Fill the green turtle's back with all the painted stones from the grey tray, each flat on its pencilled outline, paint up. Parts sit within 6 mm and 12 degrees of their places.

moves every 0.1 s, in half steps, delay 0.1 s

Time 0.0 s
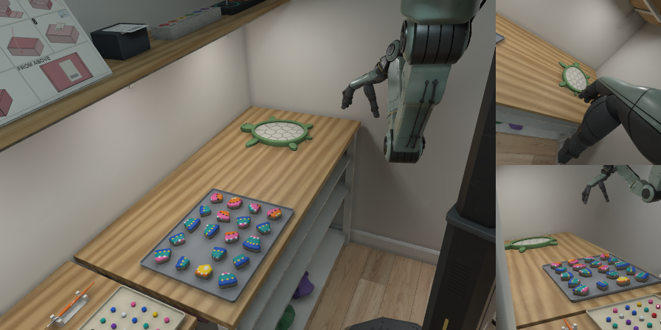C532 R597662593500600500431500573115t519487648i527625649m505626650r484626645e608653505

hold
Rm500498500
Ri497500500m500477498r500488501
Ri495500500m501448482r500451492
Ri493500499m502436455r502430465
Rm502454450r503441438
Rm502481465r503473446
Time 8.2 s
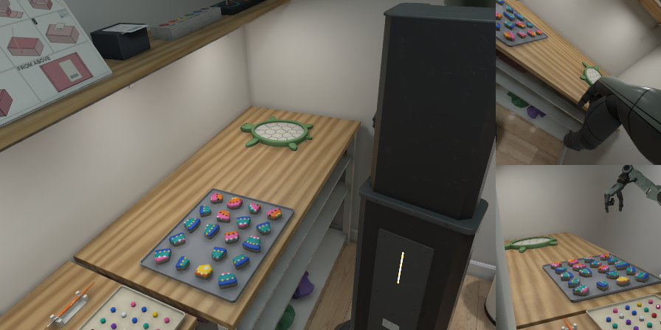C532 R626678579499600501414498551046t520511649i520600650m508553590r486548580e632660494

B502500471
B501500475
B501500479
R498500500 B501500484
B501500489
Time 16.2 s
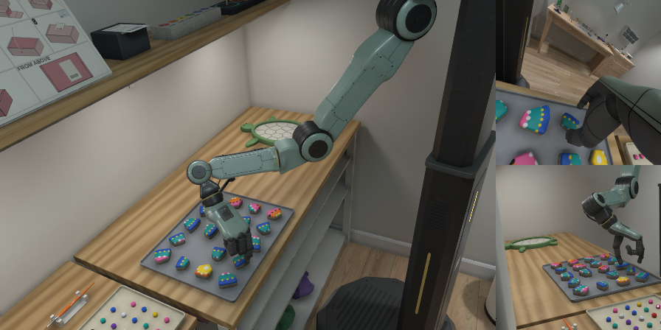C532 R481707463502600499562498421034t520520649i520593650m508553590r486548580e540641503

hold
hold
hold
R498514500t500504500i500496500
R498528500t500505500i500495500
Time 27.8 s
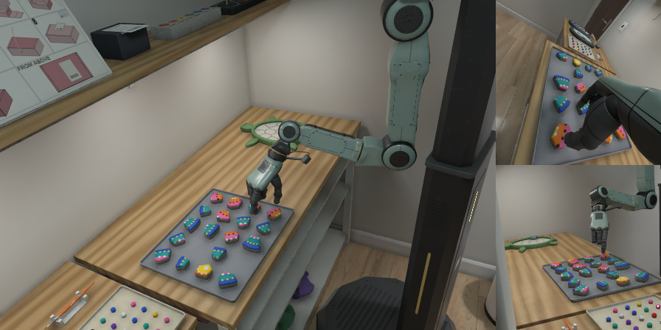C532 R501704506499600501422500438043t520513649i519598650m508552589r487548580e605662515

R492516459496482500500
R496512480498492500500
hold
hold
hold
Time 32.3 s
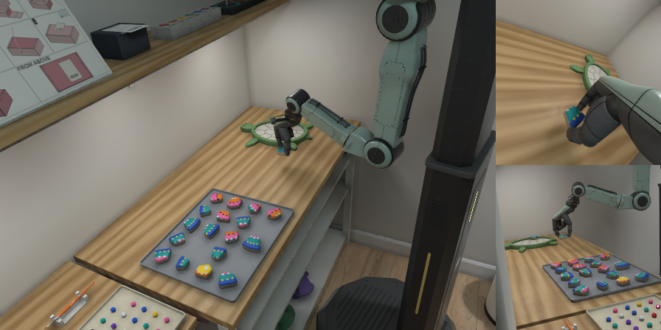C532 R525700602501599489478511597027t519523649i520584650m508554576r487551567e594662523

R526504606498562498500
R526504606498562498500
R526506606498562498500
R526506602500562500500
R523504588500554500500
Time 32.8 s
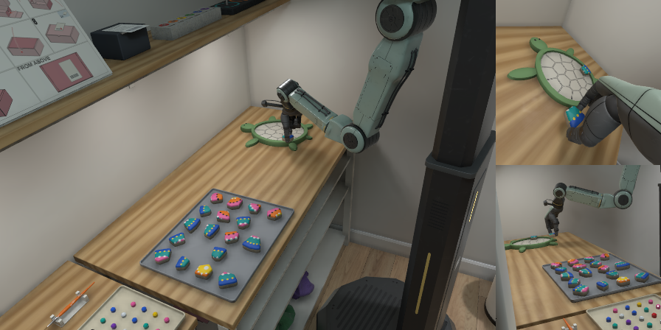C532 R532702630494599487536514592027t519523649i520584650m508554576r487551567e580656544

R517502573500544500500
R513502555500532500500
R510502539500522500500
R506500520500512500500
hold
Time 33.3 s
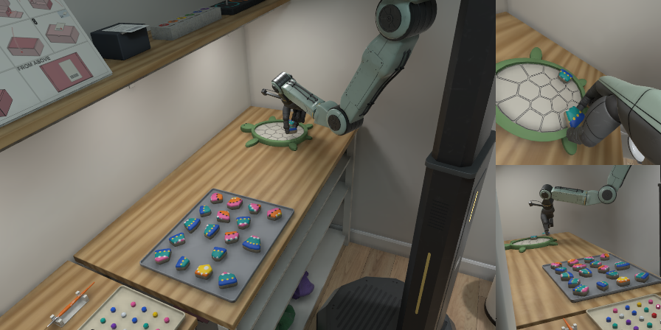C532 R536703647489599488564516575027t519523649i520584650m508554576r487551567e574650556

hold
hold
hold
hold
R500510500
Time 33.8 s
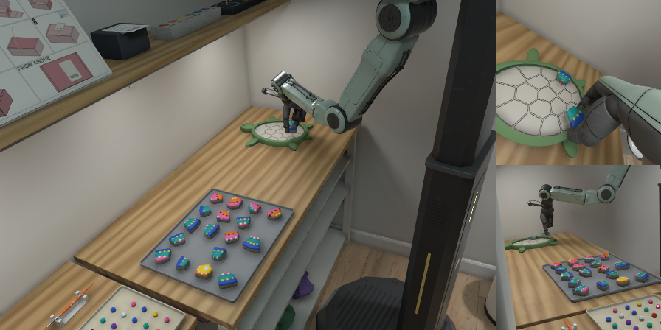C532 R536703647489599489564516575027t519523649i520584650m508554576r487551567e574650556

R502520500
R502524500500502502500
R500524500
R500520500
R500516500
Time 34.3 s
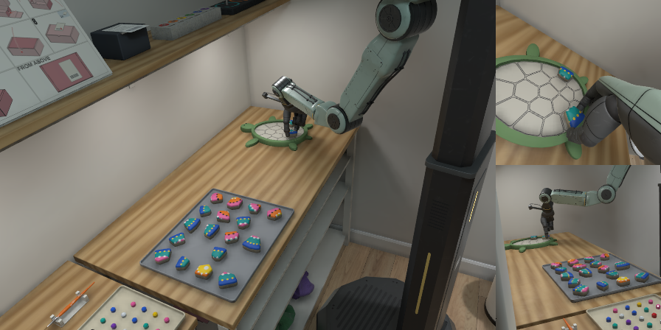C532 R536709647488599489565516574027t519523649i520584650m508554576r487551567e574650556

R500510500
R502508500
hold
R500500500
hold
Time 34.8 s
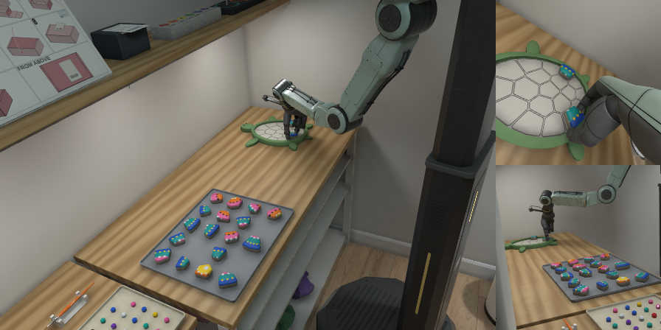C532 R537711647488599489565516574027t519523649i520584650m508554576r487551567e575650556

hold
R500500500t501509499i501492499
Rt500501500i500499500
R498500498t500499500i500501500
R498498498
R498492498t500499500i500500499
R500484498t500499500i500501500
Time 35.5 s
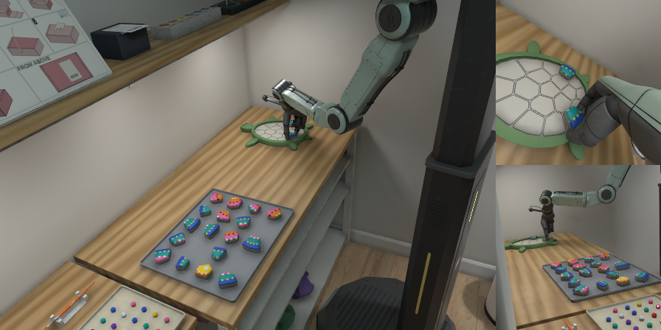C532 R536711646488599489565516574029t519522649i520586650m508554576r487551567e574650556

R500472498t500496500i500506500m500499503r500499502
R500464498500498500500t500493500i500510500m500498508r500499506
R495464490500490500500t500490500i500512500m500498509r500499508
R492472477500480498500t500494500m500499508r500499507
R486480461502470498500m500500506r500499506
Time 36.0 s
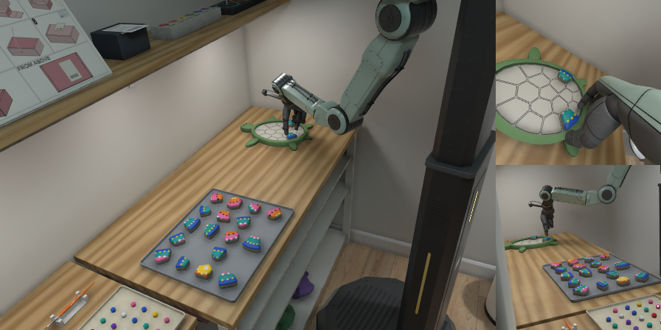C532 R536703645489599489561516578042t519513649i519597650m508552584r487550574e575651553

R479486448502460498500r500499504
R473490432502450500500
R468494421502442500500r500500501
R466498415502436500500t500501500r500500501
R464500415502436500500
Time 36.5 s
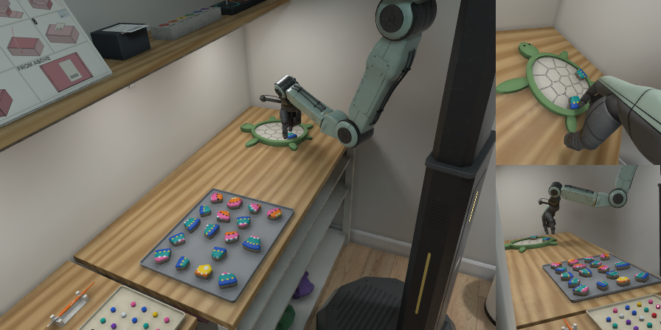C532 R529700627496599488520513597045t519512649i519599650m508552589r487548579e584658537

R466500417502436500500
R466500417500436500500
R466502415500436502500
R466502415500438502500m500500501
R467502413500436502500
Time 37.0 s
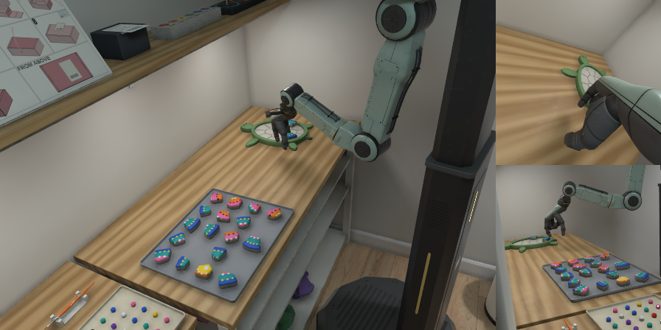C532 R520700604504599491461510591044t519513649i519599650m508552589r487548580e593662524

R468502415500436504500
R466502415500436504500
R466504415500436504500
R466504415500438504500
R466506415498438502500
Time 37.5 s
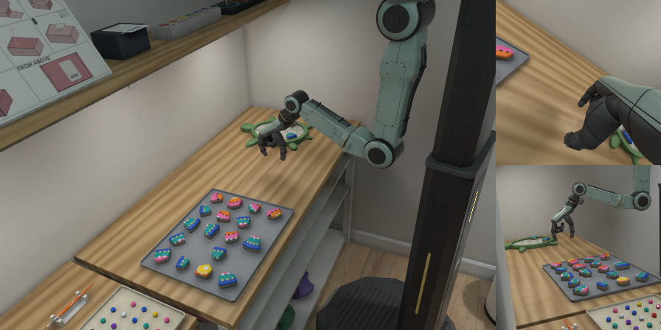C532 R511700581506600497415507552044t519513649i519599650m508552590r487548580e600662517

R468506415498436502500
R468506415498436504500
R466506415496436504500
R466506415496436502500
R466508417496436502500
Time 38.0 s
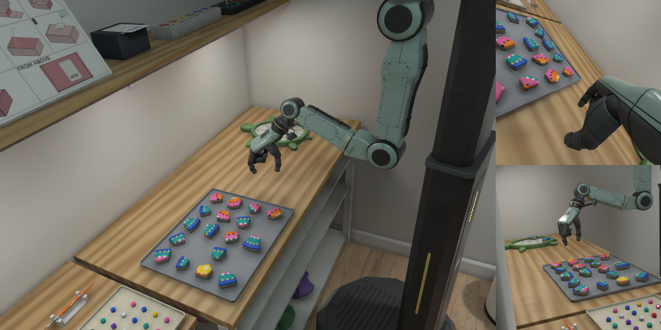C532 R502701557505600501400505494044t519513649i519599650m508552590r487548580e598662518

R468508417496436504500
R468508417496436504500
R468510415496436502500
R466510415496438500500
R466510415494436501500
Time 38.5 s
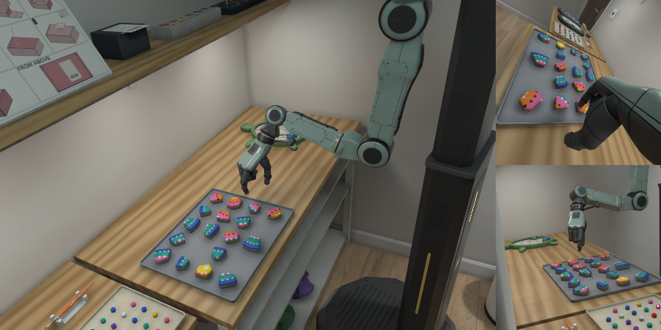C532 R493703534502600503422503438044t519513649i519599650m508552590r487548580e588661521

R466508417494436501500
R468504419494438503500
R471500429494446501500
R476500440496456500500
R482508456496466500500
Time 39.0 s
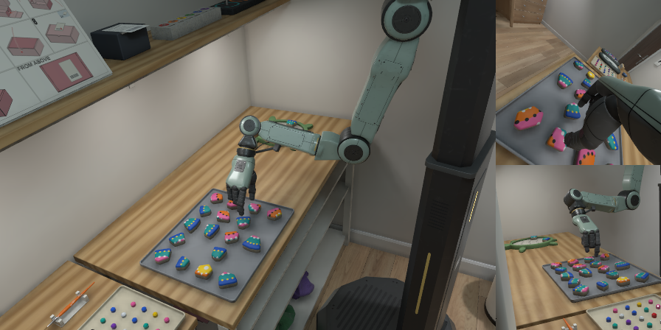C532 R484705512500600500467500406044t519513649i519599650m508552590r487548580e572658523

R487514469498476500500
R494510484498488500500
R498502496
hold
hold
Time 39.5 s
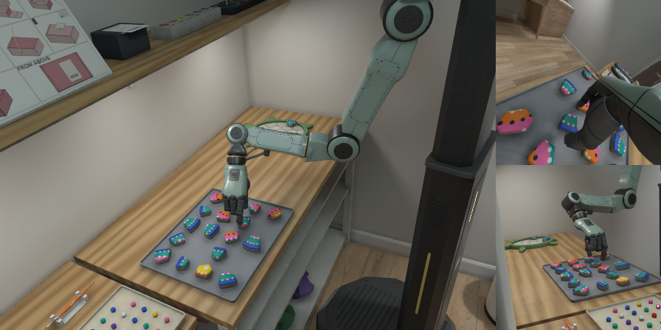C532 R482707507499600498482498402044t519513649i519599650m508552590r487548580e567656522

hold
R500516500t500502500i500498500
R500530500500500498500t500505500i500495500
R500534500i500495500
R498530500t500505500i500495500
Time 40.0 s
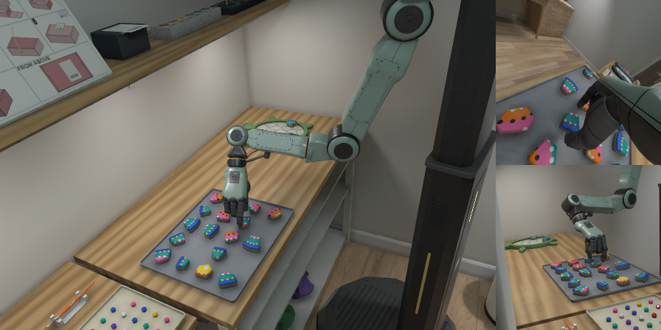C532 R482711507500600498481498402039t519516649i520596650m508552590r487548580e567656522

R500520500t500504500i500495500
R500512500t500504500i500495500
Rt500504500i500495500
Rt500504500i500495500
Rt500504500i500495500
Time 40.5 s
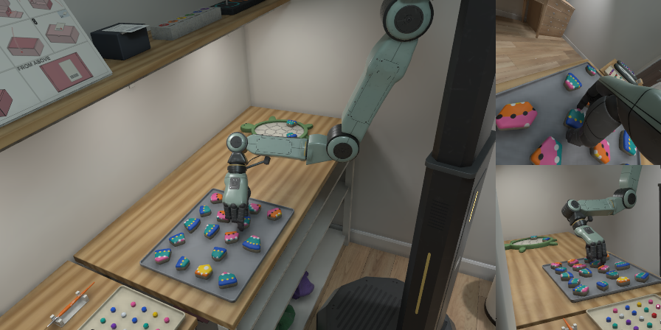C532 R482715507500600498481498402030t519522649i520589650m508552590r487548580e567656522

Rt500504500i500499500
Rt501503499i501496499m500500499
Rt501509498i501490498m500500497r500500497
Rt502514497i502484497m500499496r500500496
R500492500t501515497m500500496
R500484500t501515497i502485497m500500496r500500497
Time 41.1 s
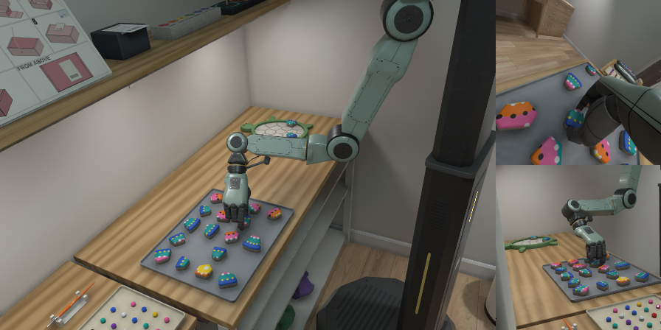C532 R482715507500600498481498402025t520524648i520586650m508552586r487548576e567656522

R500472500m500500496r500500497
R500462502m500500496r500500497
R503458512500508500500m500500496r500501497
R509462525502518500500m500500496r500501497
R514472543502528500500
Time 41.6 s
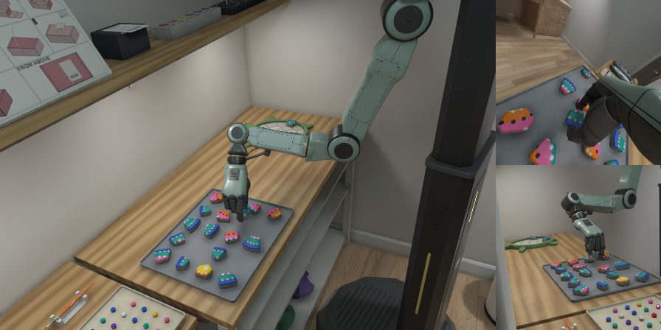C532 R483705509500600499475499403025t519525648i520586650m508552579r487549571e569657523

R518480559502538500500m500501497r500501497
R523488574502548498500
R526494584502556498500
R527496590504560498500m500501499r500501498
R527494592504562498500
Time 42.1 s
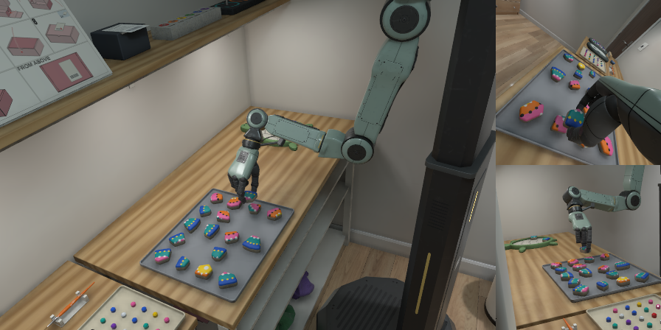C532 R489702530501600500434501425026t519525648i520586650m508553576r487551568e583660524

R527494592504560498500
R527494592504560496500
R527496592504560496500
R527496592504560496500
R527498590504560496500
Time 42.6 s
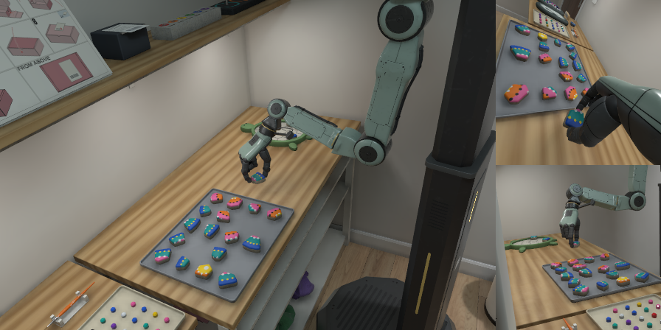C532 R497701555504600500404504474026t519525648i520586650m508554576r487551567e592662522

R525496592502562496500
R527498594502560496500
R527498594502560496500
R525500592502560496500
R527500592502560496500
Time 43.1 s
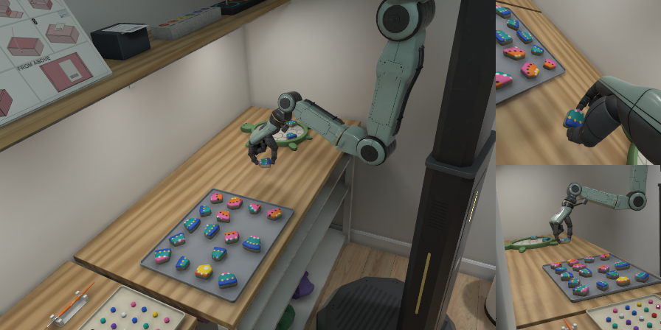C532 R504700580507600495405508531026t519525648i520586650m508554576r487551567e593662523

R527500594502560496500
R527500594502562496500
R527502594502562496500
R525502594500560496500
R527502592500560498500
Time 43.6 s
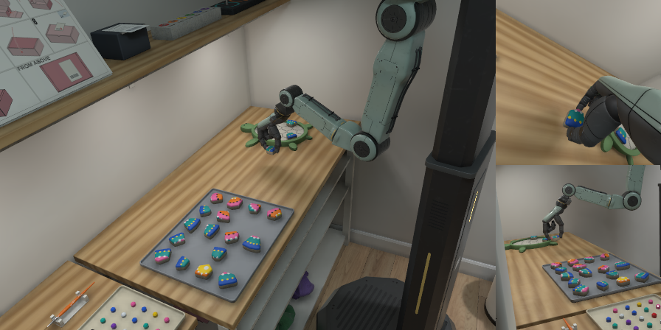C532 R512701606506599490438511578026t519525648i520586650m508554576r487551567e588661530

R527502594500560498500
R527504594500560496500
R527504594498560496500
R527506594498562498500
R527504590500560498500
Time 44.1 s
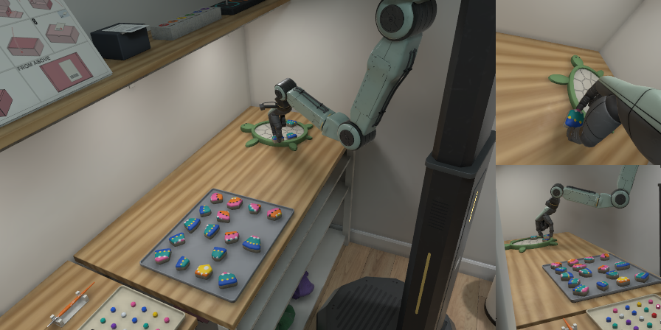C532 R520702631499599485491515598026t519525648i520586650m508554576r487551567e580656543

R524504578500552498500
R518502565500542498500
R515502549500532498500
R509502535500522500500
R506502518500512500500
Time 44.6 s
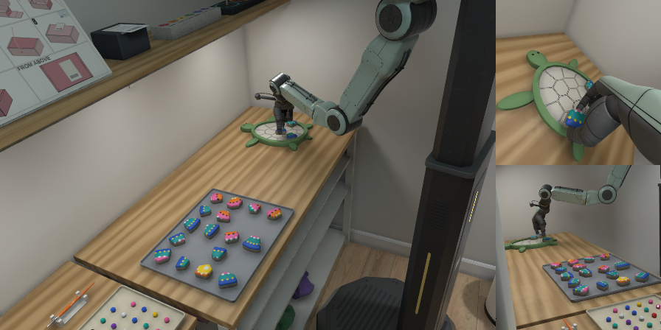C532 R524703647494599485527516595026t519525648i520586650m508554576r487551567e573650556

hold
hold
hold
hold
hold
R500510500500500498500
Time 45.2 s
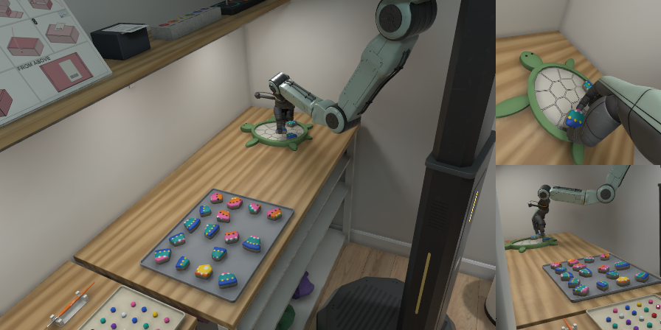C532 R525703648494599485529516594026t519525648i520586650m508554576r487551567e573649556

R502520500
R500524500
R500522502
R500520500500502500500
R502516500
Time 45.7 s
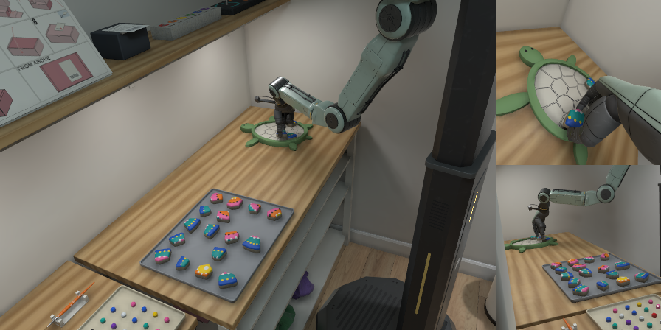C532 R525709648495599485529516594026t519525648i520586650m508554576r487551567e573649556

R500510500
R500506500
R500504500
Rt500515498r500501500
hold
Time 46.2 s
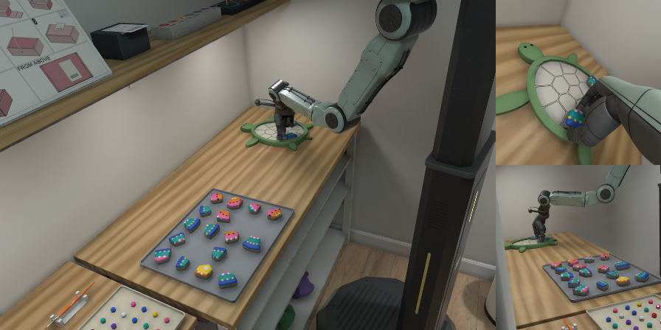C532 R525711648495599485530516594026t519525648i520586650m508554576r487551567e573649556

hold
Rt501511498i502488498
R500500498t500504499i500496499
Rt501500500i500501500
R500498498t501500500
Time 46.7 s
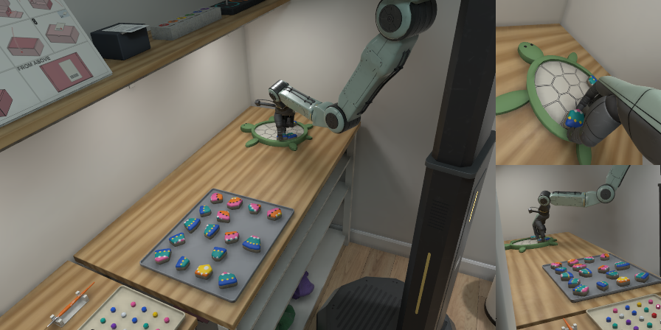C532 R525712648495599485530516594028t519523649i519587650m508554576r487552567e573649556

R500492498t500499500i500501500
R500484498t500499500
R500472498t500496500i500503500m500500501r500499501
R498462496500498500500t500493500i500507500m500499506r500498505
R493462489500490500500t500491500i500510500m500498508r500497508
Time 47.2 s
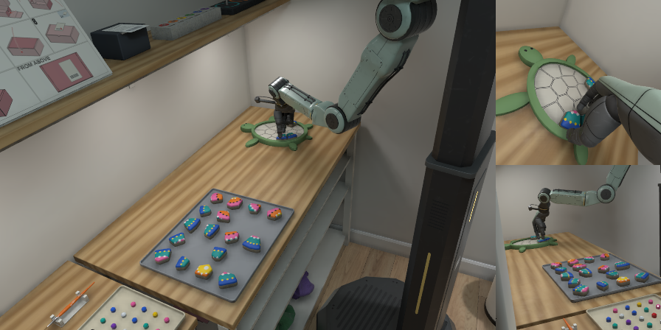C532 R525705647495599485529516594033t519520649i520591650m508553578r487551569e573650556

R488468475500482500500t500490500i500511500m500498509r500497508
R480470456502472502500t501492500i500509500m499500507r500499506
R470470439502460504500m499501505r500500504
R462474421502450504500r500500503
R457476410503442506500
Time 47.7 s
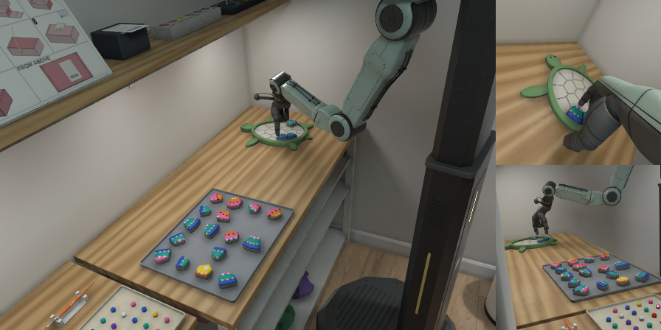C532 R518697634498599486498514599050t520509649i519603650m507553589r487548579e577655546

R454478404501438506500m500500501
R452480402499436506500
R452480404499438508500
R452480404497438508500
R452482404497436506500
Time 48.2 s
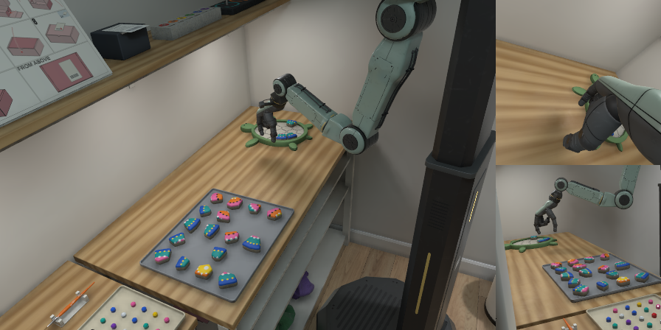C532 R506691607500599487442511581050t520509649i519603650m507553589r487548579e584659534

R452482402497436506500
R452482402495438507500
R452482404493438507500
R452482404493436507500
R452484404493436507500
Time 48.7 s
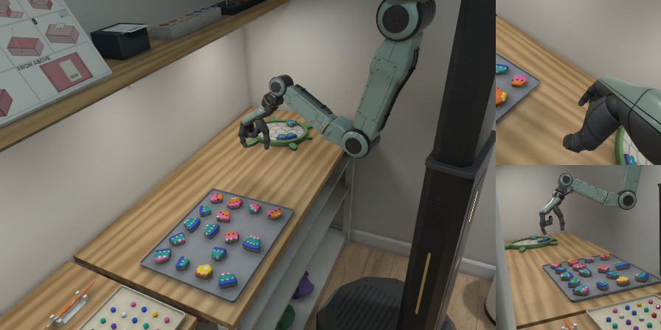C532 R493686580503599485406508533050t520509649i519603650m507553589r487548579e582659532

R450484404492438505500
R450484404490438503500
R450484404490436503500
R450486402490436503500
R450488402490438503500
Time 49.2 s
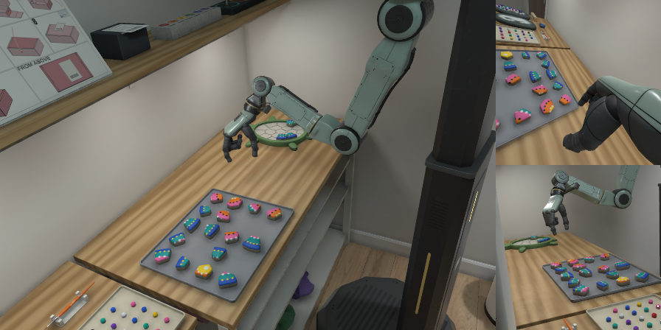C532 R480682554510598483404505474050t520509649i519603650m507553589r487548579e571656534

R450488404490438501500
R450488402492438499500
R448488403492438499500
R448488403492436499500
R450488404492438497500
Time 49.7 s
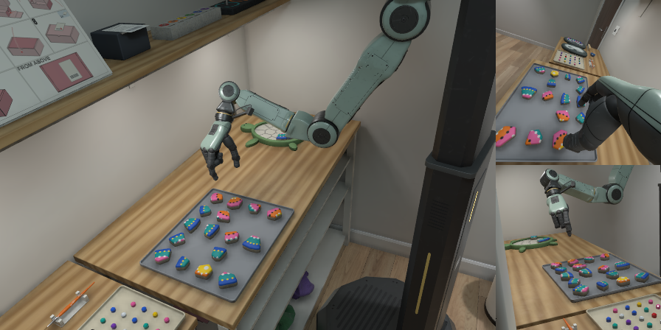C532 R467679527520597486436503423050t520509649i519603650m507553589r487548579e550646534

R455488410492444497500
R458490416494448497500
R463492425494454497500
R467494435496460498500
R474494444496466498500
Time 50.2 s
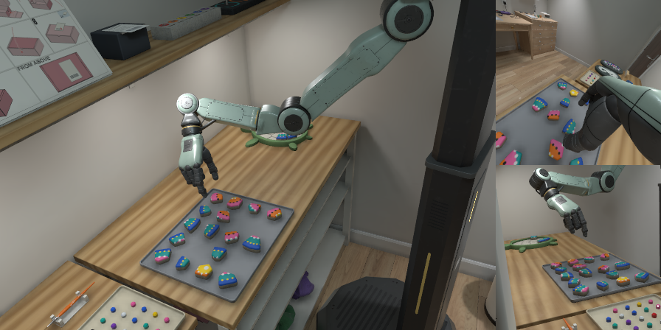C532 R457677505529595493479500402050t520509649i519603650m507553589r487548579e527629527

R480494456498472498500
R485496469498480500500
R492498485
R498500496500498500500
hold
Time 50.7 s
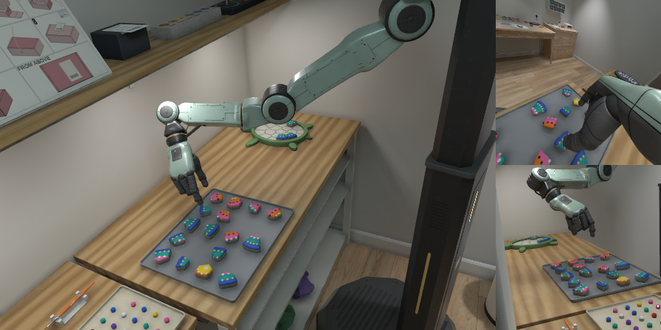C532 R454676498531595497495498400050t520509649i519603650m507553589r487548579e518618523

R500498502
R500502500
R500510500e502514500
R500522500e502528500
R500536502e502540500
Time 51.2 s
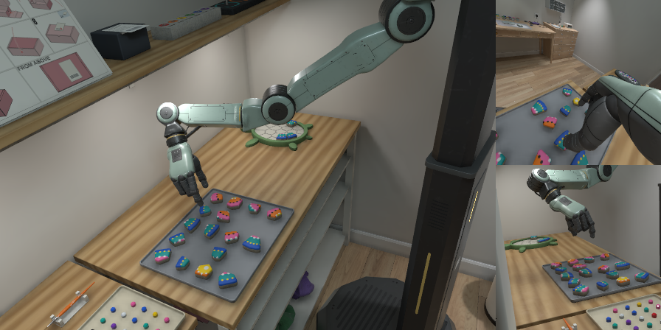C532 R454679498531595497495498400050t520509649i519603650m507553589r487548579e518621523

R500546500e502544500
R500556500e500544500
R500552500e500544500
R500546500e502544500
R500544500e502544500
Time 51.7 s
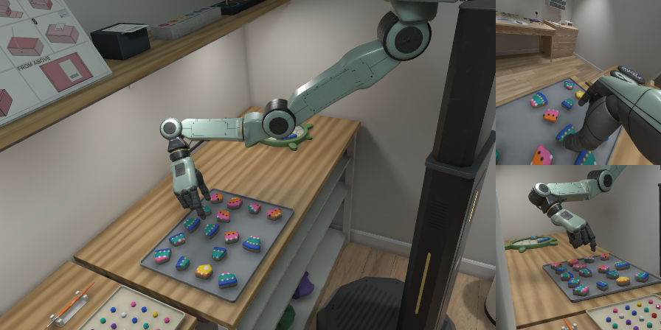C532 R454692498531595497494498400050t520509649i519603650m507553589r487548579e518633523

R500544500e502544500
R500540500e502546500
R500542500e502546500
R500542500e502546500
R500534500e502546500
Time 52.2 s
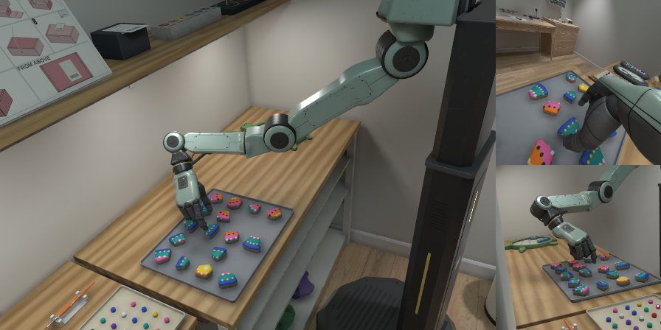C532 R454704498531595497494498400050t520509649i519603650m507553589r487548579e518646523

R500520500e502532500
hold
R500500500
hold
hold
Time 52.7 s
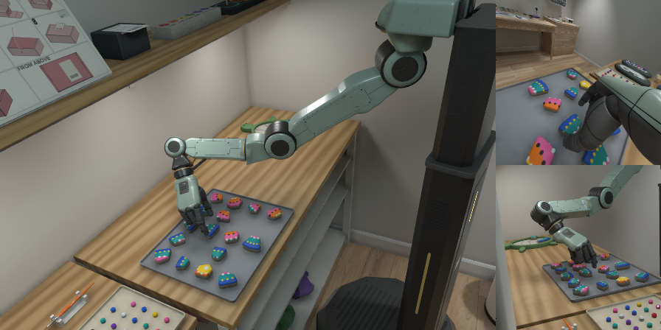C532 R454707498531595497494498400050t520509649i519603650m507553589r487548579e518650523

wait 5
R500502500t500501500i500499500
R502516500t500505500i500495500
R502530498500498500500t500506500i500494500
R502534498i500495500
R500530500t500505500i500495500
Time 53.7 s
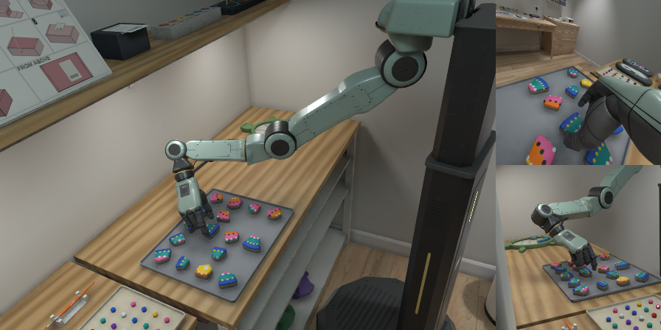C532 R454711498532595497495498400043t520513649i520598650m507553589r487548579e517648523

R500524502i500495500
R500514500500500502500t500504500i500495500
Rt500504500i500495500
R500502500t500504500i500495500
Rt499500500i500499500
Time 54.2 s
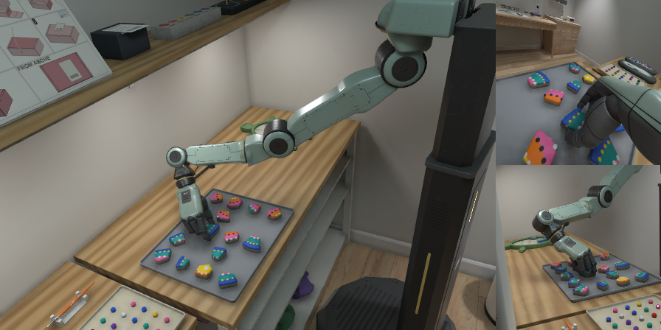C532 R454716498531595497496498400035t520518649i520592650m508553589r487548579e517648523

Rt500505499i501494499m500500499r500500499
Rt500512499i501489499m500500496r500500496
Rt501515498i501485498
R500498500m500500496r500500496
R500494500t502516498i502484498m501500496r500500497
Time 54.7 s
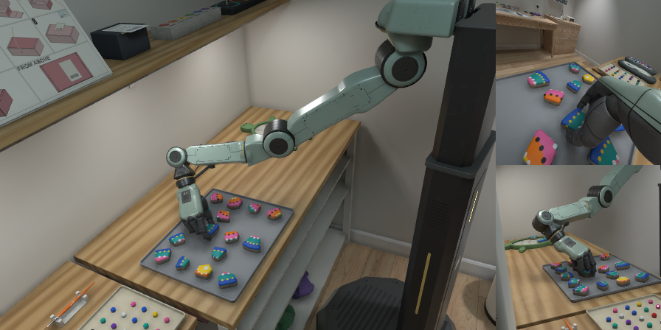C532 R454716498531595497495498400033t519520649i519590650m508553585r487548575e517648523

R500484500t501516498r500500497
R502472500m500500496r500501497
R502462502500502500500m500500496r500501497
R506458516500510500500
R509460531500518500500m500500497r500501497
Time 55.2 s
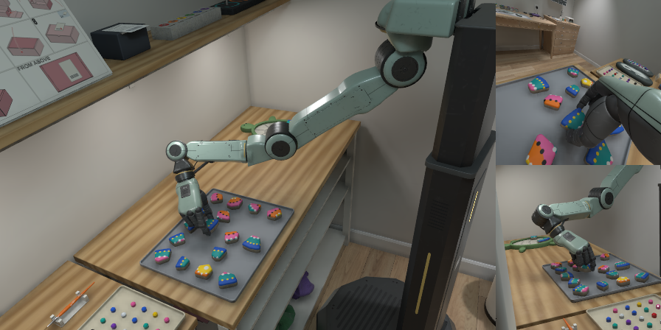C532 R454708499530595496492499400033t519520649i520590650m508553579r487549571e520652524

R517470549498528498500
R523480566498538498500m500501498r500501498
R528490584498548500500
R531496593496556500500t502517498m500501499r500502499
R534498599496560500500
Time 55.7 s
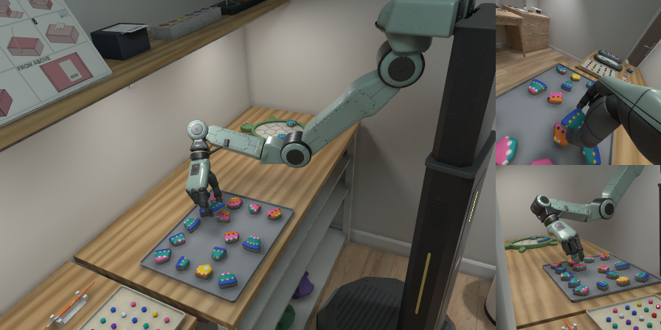C532 R460703518525595483454496411033t519520649i520590650m508554576r487551568e536668534

R536498603498560500500
R536496603498562500500
R536496601498562500500
R536496599500560502500
R536496599500560502500
